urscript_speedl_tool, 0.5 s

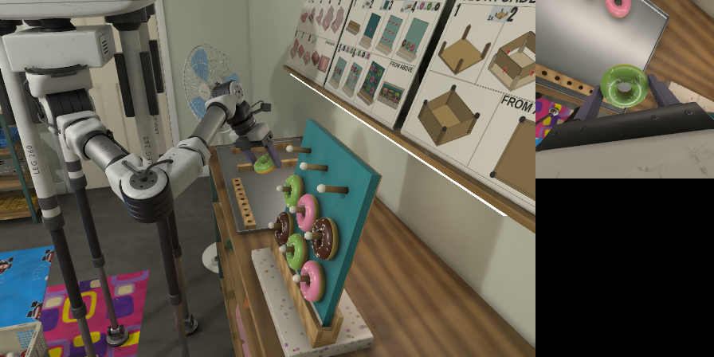R -14 453 1023, 42 90 10, 74 -27 -62, 78. Base. Camera 1430, -1 44 90, 100 2 0

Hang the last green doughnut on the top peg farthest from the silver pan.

speedl(in_tool([-0.179, 0.162, -0.128, -0.33, 0.41, 0.00]), a=5)
rq_move(79)
set_base([0.000, 0.000, 0.000])
